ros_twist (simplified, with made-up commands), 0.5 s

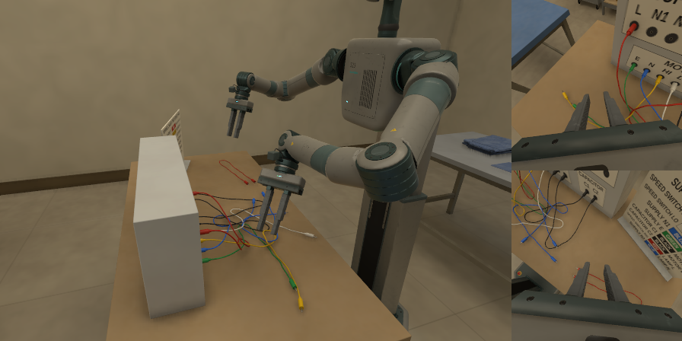R 492 -419 245, 30 17 -94, 49 -87 0, 34. L 560 235 157, 43 38 -82, 66 -75 0, 34. Base. Camera 826 902 646, -30 -87 -40, -95 32 1

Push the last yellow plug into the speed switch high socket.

right_twist: {linear: {x: 0.000, y: 0.000, z: 0.000}, angular: {x: 0.00, y: 0.00, z: 0.00}}
right_gripper: {position: 0.034}
left_twist: {linear: {x: -0.067, y: 0.189, z: -0.093}, angular: {x: 0.00, y: 0.00, z: 0.70}}
left_gripper: {position: 0.034}
cmd_vel: {linear: {x: 0.000, y: 0.000}, angular: {z: 0.000}}
